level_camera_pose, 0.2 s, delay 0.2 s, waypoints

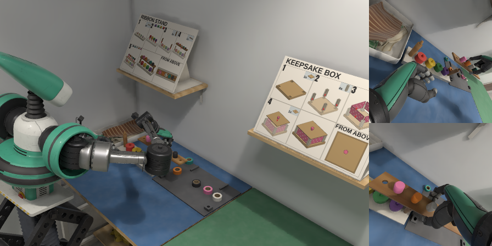R -99 1012 1639, -1 100 1, 75 0 66, 46, tips 14 15 125, 24 77 125, 6 77 125, -10 43 56, -22 42 50. L -363 1075 1731, 71 24 -66, -61 -26 -75, 22, tips 15 -28 124, 21 -66 126, 4 -66 125, -13 -66 122, -27 -68 109. Base. Camera 1165, 0 47 88, 100 -1 0
R475753660499600501575500566046t500500500i500500500m500500500r500500500l500500500 L409769683571524434439474425022t500500500i500500500m500500500r500500500l500500500 B500500500

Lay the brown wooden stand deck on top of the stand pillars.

R461753673502600499576499565033t503525494i499487498m499488497r500500501 Li500500499m500499500
